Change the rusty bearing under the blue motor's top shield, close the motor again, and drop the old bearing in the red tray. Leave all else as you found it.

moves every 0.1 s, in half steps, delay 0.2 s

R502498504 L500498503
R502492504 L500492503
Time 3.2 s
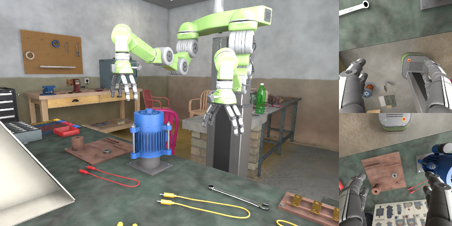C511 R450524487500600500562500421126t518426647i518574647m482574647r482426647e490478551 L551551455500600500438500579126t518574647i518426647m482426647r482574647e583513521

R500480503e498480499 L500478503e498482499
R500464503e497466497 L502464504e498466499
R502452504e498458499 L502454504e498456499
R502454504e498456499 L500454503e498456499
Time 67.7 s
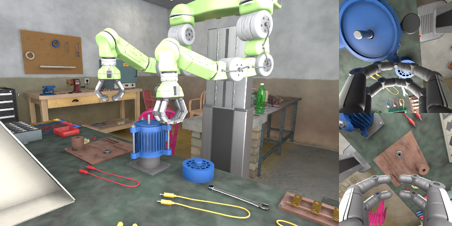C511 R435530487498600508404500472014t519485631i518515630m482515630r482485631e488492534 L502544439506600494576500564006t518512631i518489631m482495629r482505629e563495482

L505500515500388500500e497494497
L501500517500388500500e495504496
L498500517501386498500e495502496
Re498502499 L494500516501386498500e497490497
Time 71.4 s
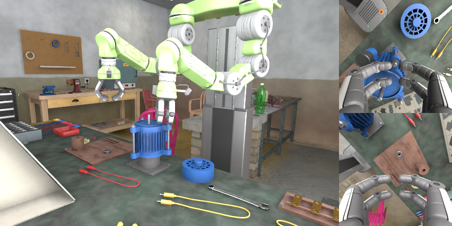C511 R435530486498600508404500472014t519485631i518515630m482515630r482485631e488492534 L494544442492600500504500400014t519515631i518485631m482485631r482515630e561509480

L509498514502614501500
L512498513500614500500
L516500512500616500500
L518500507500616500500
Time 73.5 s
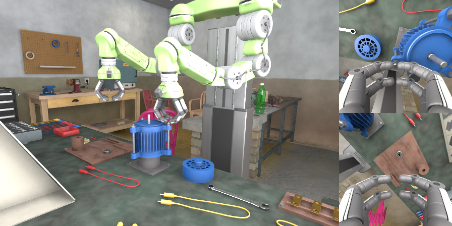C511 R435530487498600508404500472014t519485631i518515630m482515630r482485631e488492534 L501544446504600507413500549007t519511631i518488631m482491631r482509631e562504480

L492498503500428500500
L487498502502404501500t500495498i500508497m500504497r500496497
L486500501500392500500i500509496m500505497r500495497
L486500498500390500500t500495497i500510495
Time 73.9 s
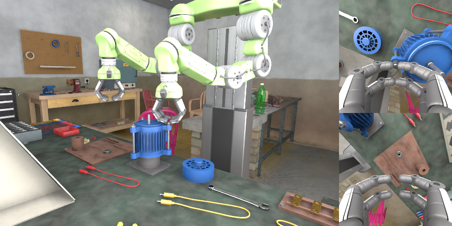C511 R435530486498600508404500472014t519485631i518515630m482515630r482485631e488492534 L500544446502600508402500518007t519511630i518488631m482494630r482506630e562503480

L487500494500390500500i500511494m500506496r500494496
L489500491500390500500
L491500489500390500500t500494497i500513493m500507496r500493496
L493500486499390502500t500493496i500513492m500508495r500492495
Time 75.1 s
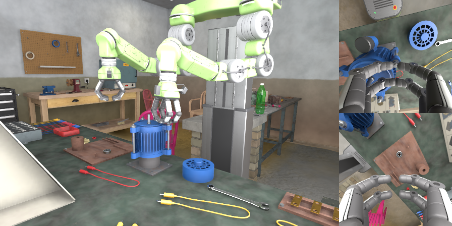C511 R435530487497600508404500472014t519485631i518515630m482515630r482485631e488492534 L496544439494600494567500426006t519511631i518488631m482494629r482506629e564497482

L517500499500390500500e497500500
L517500502500390500500
L516500506500390500500i500517490m500512493r500488493e496494499
L515500507498390499500e494500498
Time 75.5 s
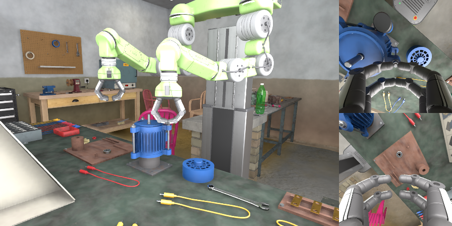C511 R435530487497600508404500472014t519485631i518515630m482515630r482485631e488492534 L499544437500600492600500500006t519511631i518488631m482494629r482506629e564496482

L512500510500388500500e494500498
L512500513500388500500e495494496
L508502515500390500500e495496496
L505502515500390500500
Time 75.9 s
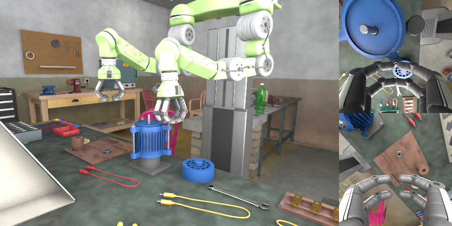C511 R435530486497600508404500472014t519485631i518515630m482515630r482485631e488492534 L502544439506600494568500574006t519511631i518489631m482494629r482506629e563495482

L503502518500390500500e495496496
L498500517501390498500e495504496
L495500515501390498500e497498497
L493502515500394500500e498496499
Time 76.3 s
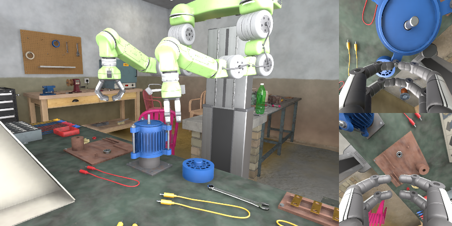C511 R435530487497600508404500472014t519485631i518515630m482515630r482485631e488492534 L503544442508600500491500600006t519511631i518489631m482494629r482506629e563493482

L494502510500414500500e500498500
L496500507500440500500
L499498504500468500500
hold
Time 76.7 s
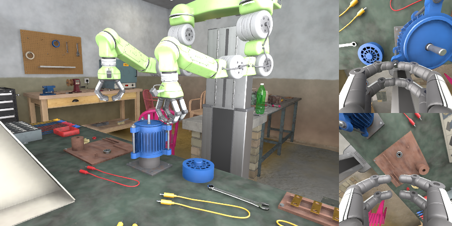C511 R435530487498600508404500472014t519485631i518515630m482515630r482485631e488492534 L502544445506600506425500567006t519511631i518489631m482494629r482506629e563493481

L502496501
hold
hold
hold
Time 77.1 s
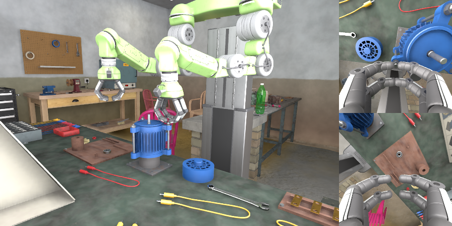C511 R435530486498600508404500472014t519485631i518515630m482515630r482485631e488492534 L501543445505600507417500555006t519512631i518489631m482494629r482506629e564492481

hold
L502496501t499491495i500514491m500510494r500490494
L502494501t499492496i500512492m500508495r500492495
L502494501t500493496i500511493m500507496r500493496
L502494501i500510493m500506496r500494496
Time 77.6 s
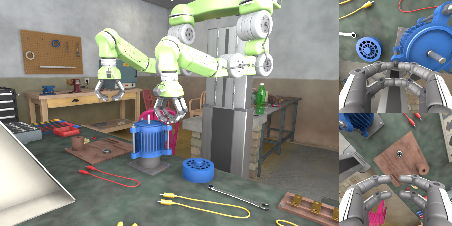C511 R435530486498600508404500472014t519485631i518515630m482515630r482485631e488492534 L501543445505600507417500556006t518512632i518490631m482494629r482506629e564492481

Lt500494496i500509495m500506497r500495497
L503496503i500508496m500505497
Li500507497
L502498501i500506497
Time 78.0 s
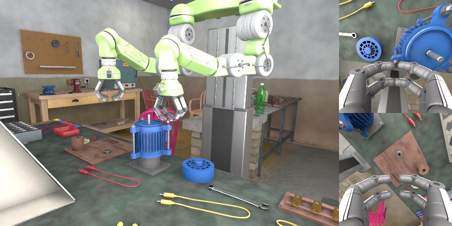C511 R435530486498600508404500472014t519485631i518515630m482515630r482485631e488492534 L501542445505600507417500556006t518512633i518491630m482494630r482506629e564491481

Lt500494495r500496497
Lm500504497
hold
Li500506498m500504498r500496498
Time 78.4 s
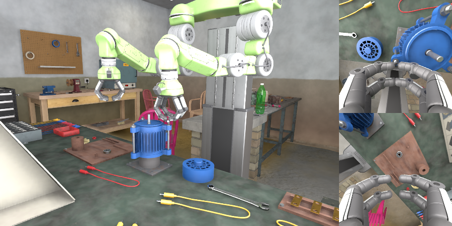C511 R435530487498600508404500472014t519485631i518515630m482515630r482485631e488492534 L501542445505600507417500556006t518512633i518490630m482494629r482506629e564491481

hold
hold
R510498498 L503498503
R519498493 L503494503
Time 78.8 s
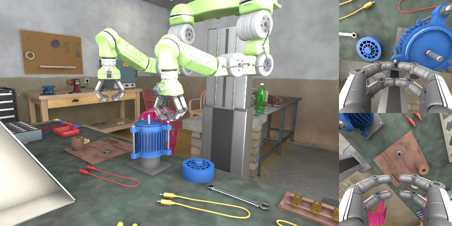C511 R435530486498600508404500472014t519485631i518515630m482515630r482485631e488492534 L501542445505600507417500556006t518512632i518490631m482494629r482506629e564491481

R537500485 L502490501500508500500
R556500475 L502482501500518500500
R574498466 L502470501500540500500
R584498462 L510460498500560500500
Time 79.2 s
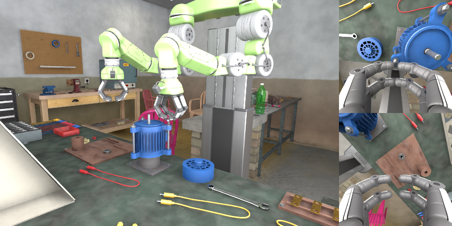C511 R441530484497600508404500472014t519485631i518515630m482515630r482485631e490492534 L501540446505600507419500559006t518512631i518489631m482494629r482506629e563490481

R587498461 L537460479500560500500e508498494
R587500461 L568468458500552500500e525510493
R585508460 L585486444500544500500e535518493
R580518463 L592502440500542500500
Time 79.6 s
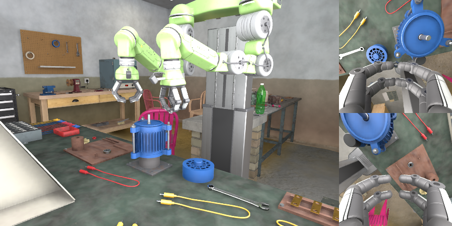C511 R458530475497600508404499472014t519485631i518515630m482515630r482485631e497492533 L506533442507600504449500586006t518512631i518489631m482494629r482506629e564488481

R552540477 L595512440501542498500
R521558491 L594518444500542497500
R503554500 L588530447500546497500
R500540503 L585544452498548499500
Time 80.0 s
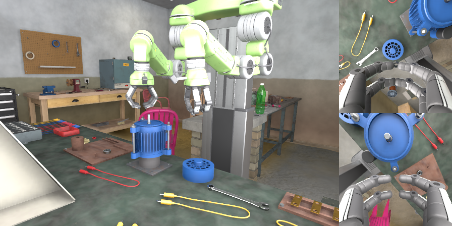C511 R472536469497600509404500472014t519485631i518515630m482515630r482485631e502495531 L526533429507600502479499598006t518512631i518489631m482494629r482506629e572493480

R500522503 L576562458498550499500i499507495
R500510503e500502503 L569576467498550499500e523558507
L556588475498548499500
Re500496500 L541598483498546499500e518556516
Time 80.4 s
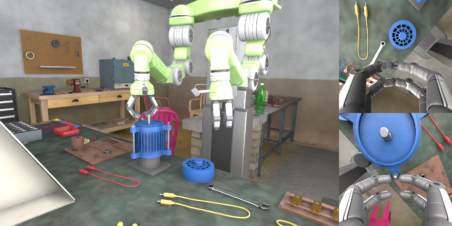C511 R472544468497600508404500472014t519485631i518515630m482515630r482485631e503503531 L543545419508600499515499599006t518512631i518489631m482494629r482506629e578505480

L527604494498544499500
R500500503 L516606500497538500500
L507598501497520500500
L500588503
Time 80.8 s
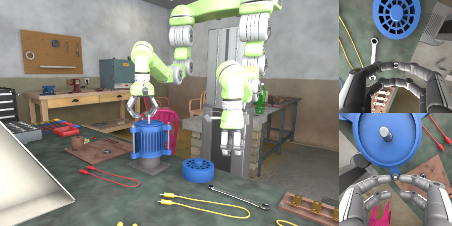C511 R472544468497600508404500472014t519485631i518515630m482515630r482485631e503502532 L552566415508600497547499588006t518512631i518489631m482494629r482506629e583517483

L497566503499490502500
L499546504499482502500
L499526502
L499512502i499508496
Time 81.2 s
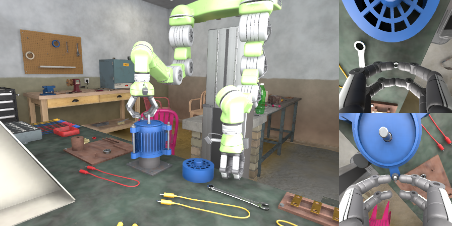C511 R472544468497600508404500472014t519485631i518515630m482515630r482485631e503502532 L552584415508600497547499588006t518512631i518489631m482494629r482506629e584523485

L500504503500498500500i499508496
Li499508496
L500498503i499508496
Li499508496
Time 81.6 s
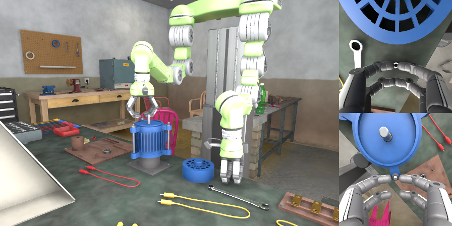C511 R472544468497600508404500472014t519485631i518515630m482515630r482485631e503502532 L552586415508600497544499590006t518512631i518489631m482494629r482506629e584524485

Li499508496
Li498508496
Li498508495
Li498508495
L499498502i498508495
L497498503i498508496
Li498508496
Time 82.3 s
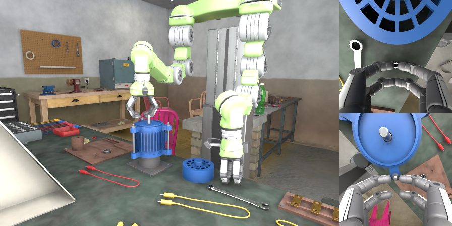C511 R472544468497600508404500472014t519485631i518515630m482515630r482485631e503502532 L552586415508600497543499590006t518512631i518489631m482494629r482506629e584524485

Li498508496
Lt500495497i498508495
Li498508495
Rt500506500i500495500m500495500r500505500 Lt500498499i499504498m500502499r500498499
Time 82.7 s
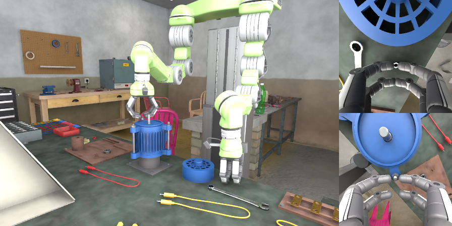C511 R472544468497600508404500472014t519485631i518515630m482515630r482485631e503502532 L552586415508600497543499590006t518512631i518489631m482494629r482506629e584524485

Lt500499500i500500501m500501500r500499500
R500500503500498500500i500495500m500495500r500505500 Lt500501500i500499500m500499500r500501500
Rt500499500i500499500m500495500r500505500 Lt500502500i500498500m500498500r500502500
R500500503m500495500r500505500 Lt500503500i500497500m500497500r500503500
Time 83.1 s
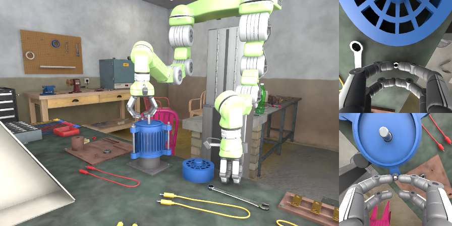C511 R472544468497600508404500472007t519489631i518512631m482512631r482488631e503502532 L552586415508600497543499590006t518512631i518489631m482494630r482507630e584524485

Rm500495500r500505500 Lt500504499i500496499m500493500r500506500
Rt500503498i500495497m500497497r500504497 Lt500502500r500506501
Rt500509495i500487492m500490492r500511492 Lt500501500m500494501
R500498503500498500500t500513492i500480487m500483487r500517486 Li500499500r500503501
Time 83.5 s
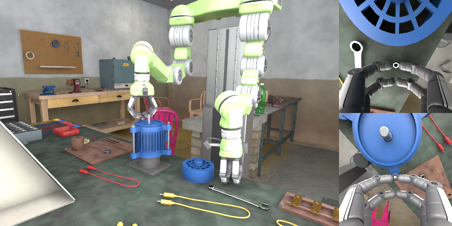C511 R472545468497600508404500472008t519488631i518511631m482507631r482493631e503502532 L552586415508600497543499590012t518514631i518487631m482491630r482510630e584524485

R500498503500496500500t500514491i500479485m500483487r500518486
R500498503500492500500t499514491i500477485m500482488
R499500502500486500500t499515490
R499500502500478500500
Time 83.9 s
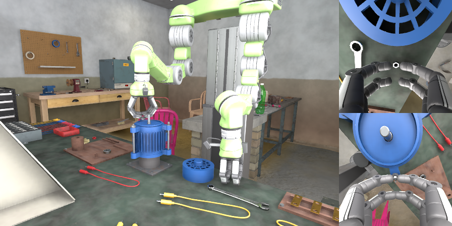C511 R472545468497600509405500470007t519489631i518511631m482505628r482495629e503502532 L552586415508600497543499590015t518515631i518485630m482485631r482514631e584524485

R497500500500470500500r500518488
R496500499500458500500
R494500498500446500500
R493500496500428500500
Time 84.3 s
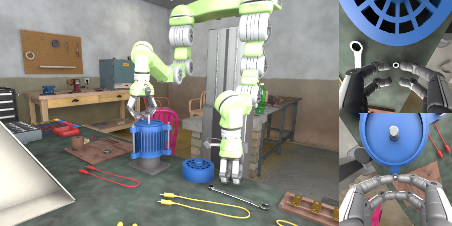C511 R471544468496600508411500455006t518489631i518511631m482505629r482495629e503502532 L552586415508600497543499590015t518515631i518485630m482485631r482515631e584524485

R492500493500408500500
R494500489500394500500
R495500488500390500500
R499500486500388500500e502488507
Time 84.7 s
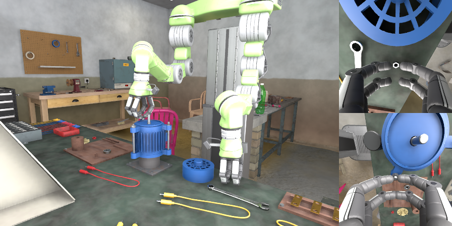C511 R469544467493600505446500416006t518489631i518511631m482505629r482495629e503501532 L552586415508600497543499590015t518515631i518485630m482485631r482515631e584524485

R503500487500388500500e502484507 Le500500500
R506500487500390500500e502488507
R509500489500390500500e500490506 Le498504499
R512500492500388500500e500496506
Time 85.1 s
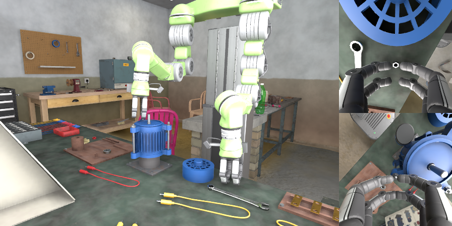C511 R469544463492600498526500404006t518489631i518511631m482505629r482495629e504498534 L552586415508600497543500590015t518515631i518485630m482485631r482515631e584523485

R514500493498388499500e500502503
R515500498498390499500e499504502
R517500499499390502500
R517500502500390500500e498500499
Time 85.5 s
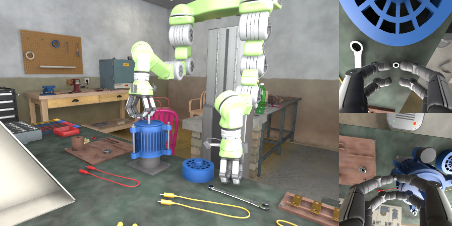C511 R471544460496600493589500455006t518489631i518511631m482505629r482495629e504497534 L552586415508600497543499590015t518515631i518485630m482485631r482515631e584524485

R516500506500388500500e497500497
R516500509500388500500e498500499
R514502512500390500500e497500497
R511500515498390499500i499477484r500518487e497498497
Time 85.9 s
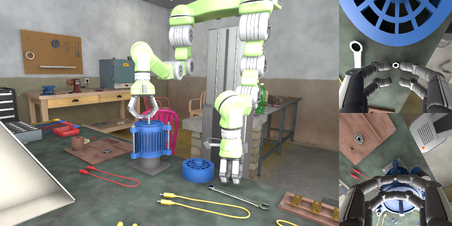C511 R475544460503600492593500536006t518489631i518511631m482505629r482495629e503497534 L552586415508600497543499590015t518515631i518485630m482485631r482515631e584524485

R510500516498390499500e497496497
R506502518500388500500i499477484e498494496
R503502518500388500500i499477484e498496496
R500502518500390500500i499477484e498494496 Le498500499
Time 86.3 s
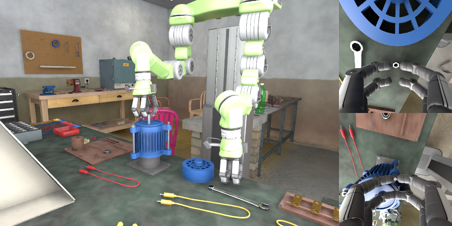C511 R477544463508600497536500593006t518489631i518511631m482505629r482495629e503496534 L552586415508600497543499590015t518515631i518485630m482485631r482515631e584524485

R497502519501390498500i499477484e498492496 Le498504499
R494502516501388498500i498477484e498496496
R490502515500388500500i498477484e500500497
R488502514500388500500i498477484e501492498 Le498502499
